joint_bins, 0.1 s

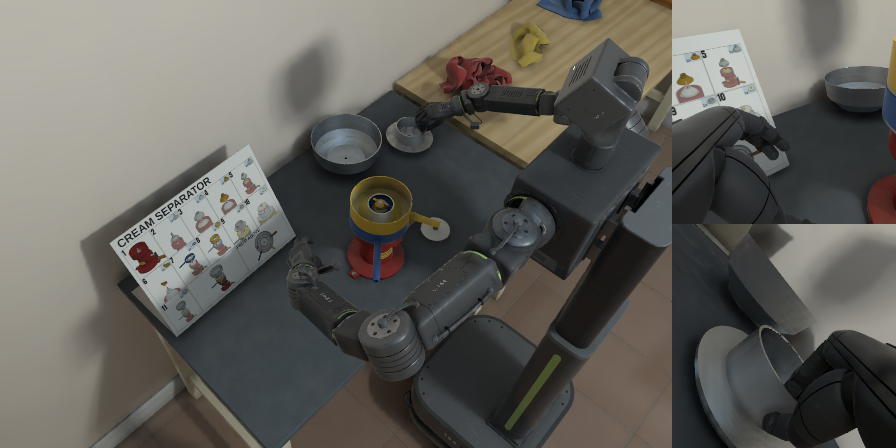R joints 41 44 -57 56 140 -36 -100, 609 -273 814, 37 27 -89, 53 73 44, 1, tips 11 28 104, 14 40 105, 3 42 104, -11 52 102, -24 61 92. L joints 94 91 -125 101 -19 27 130, 442 360 942, 4 -60 -80, -97 17 -18, 64, tips 13 -1 104, 19 -78 105, 5 -78 105, -8 -34 56, -18 -32 50. Torso joints 762. Base. Camera -141 894 2117, 42 -43 -80, -72 -70 0

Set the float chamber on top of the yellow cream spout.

130 133 126 137 126 132 135 0 128 128 128 128 128 128 128 128 128 128 128 128 128 128 128 128 129 128 128 128 128 128 203 128 128 128 128 128 128 128 128 128 128 128 128 128 128 128 128 128 128 128
